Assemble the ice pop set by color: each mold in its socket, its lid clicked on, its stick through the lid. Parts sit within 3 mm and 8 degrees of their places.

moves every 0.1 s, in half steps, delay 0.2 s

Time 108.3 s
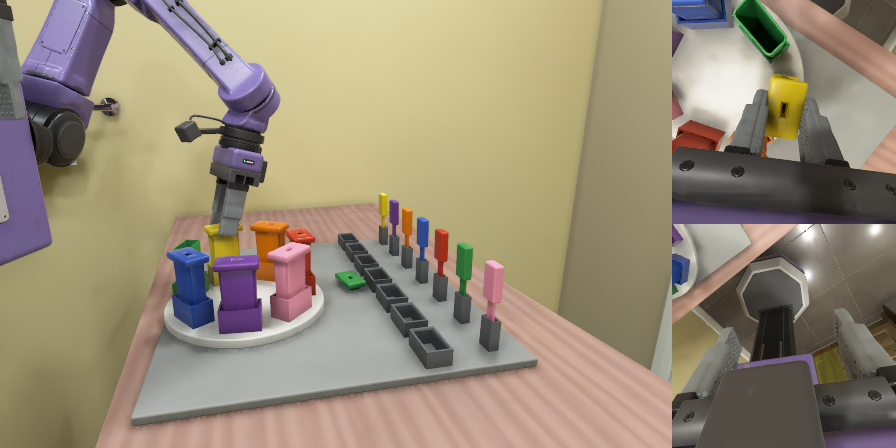C516 R432503325500600500485500401094e384461258 L454550414477596485446500584033e406445448

L496536499
hold
L498534499
hold
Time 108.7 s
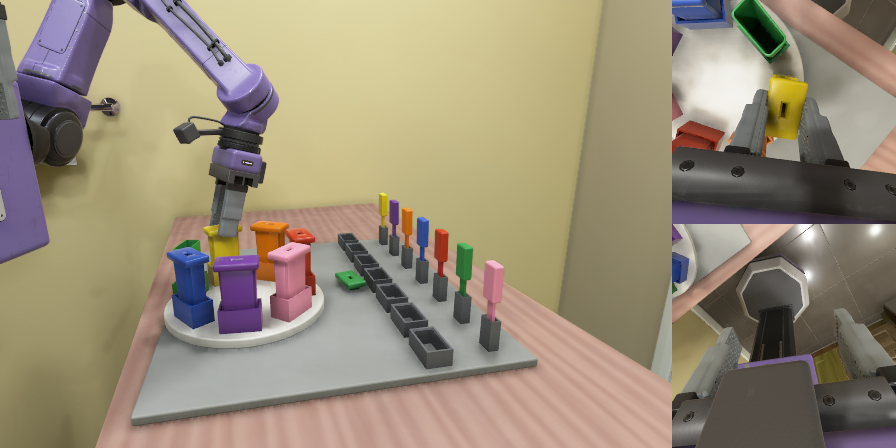C516 R431503325500600500485500401094e384461257 L454550414478596485446500584033e407445448

hold
L500518500
L500504500
L502500501
L500500500500500500510
L500500500500500500506
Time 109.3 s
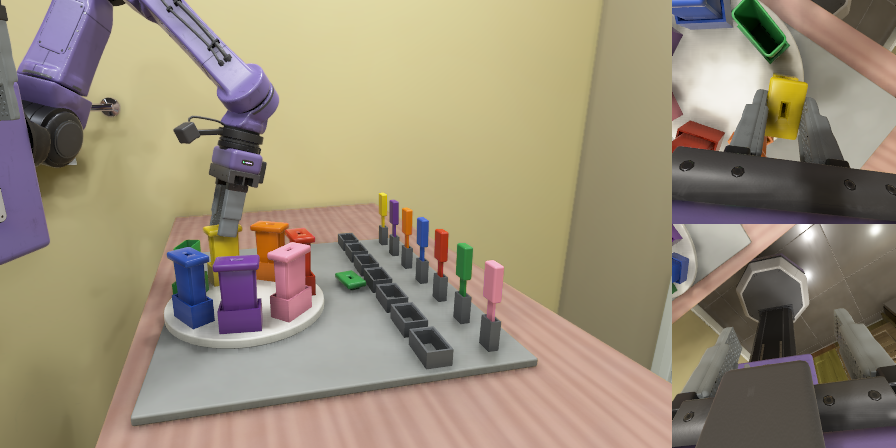C516 R432503325500600500485500401094e384461257 L454550414477596485446500584033e406446448

hold
hold
hold
hold
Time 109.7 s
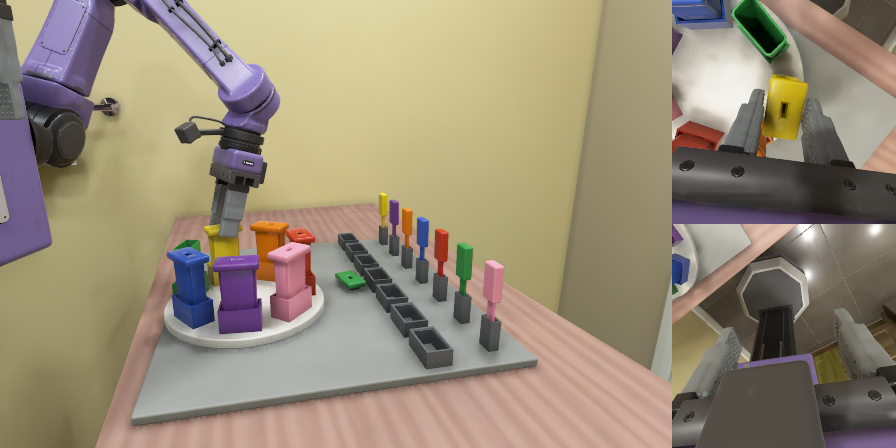C516 R432503325500600500485500401094e384461258 L454550414477596485446500584039e406445448

L500480500e488500513
L500456500e484516560
L508426500e486544612
L522414502501502498500e501556616
L559432504503504497500e532548567
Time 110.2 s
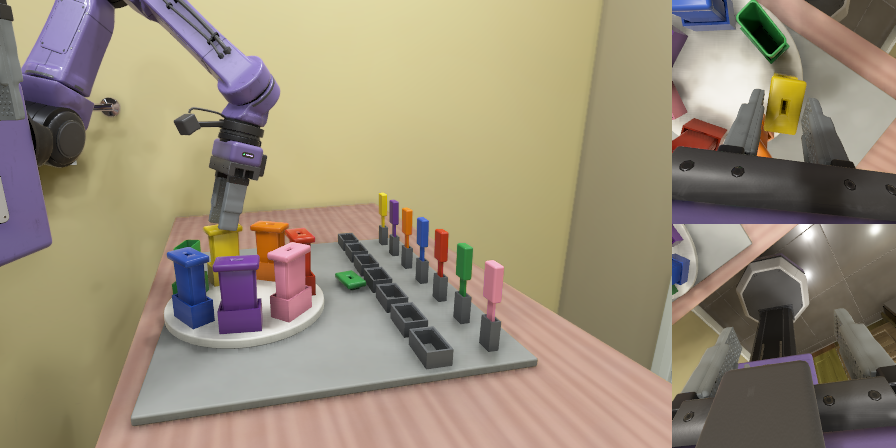C516 R432503325500600500485500401094e384461258 L454544413477596485446500584039e404448456

L595464503503508497528e563532505
L618502499502510499500e588526466
L628524495502510499500e596532454
L625540499503510497500
